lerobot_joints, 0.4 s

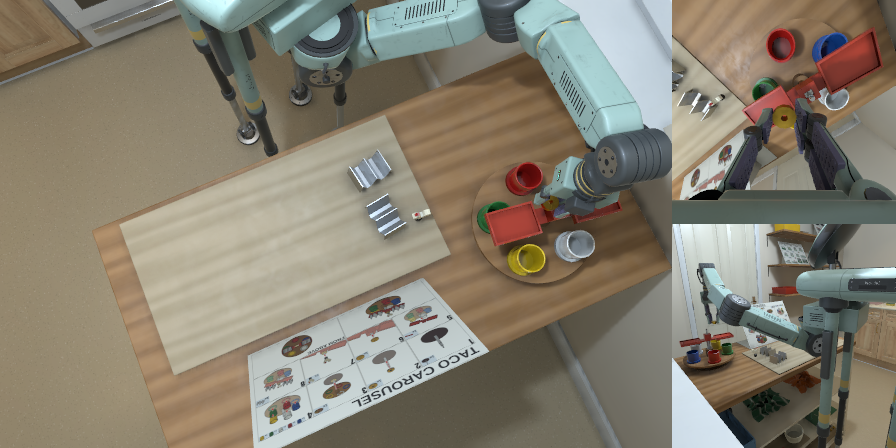R joints -57 115 72 76 67 111 -153, 737 121 244, 1 -1 -100, 82 57 0, 28. Torso joints 619. Base. Camera 646 -304 1120, -13 11 -99, 62 78 0
{"j1.pos": -56.9, "j2.pos": 115.4, "j3.pos": 71.7, "j4.pos": 76.5, "j5.pos": 67.5, "j6.pos": 111.2, "j7.pos": -153.0, "grip.pos": 23, "t1.pos": 618.7, "forward.pos": 0.0, "left.pos": 0.0, "turn_left.pos": 0.0}

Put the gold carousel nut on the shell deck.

{"j1.pos": -54.0, "j2.pos": 114.7, "j3.pos": 75.9, "j4.pos": 67.8, "j5.pos": 70.5, "j6.pos": 111.4, "j7.pos": -149.7, "grip.pos": 15, "t1.pos": 618.8, "forward.pos": 0.0, "left.pos": 0.0, "turn_left.pos": 0.0}
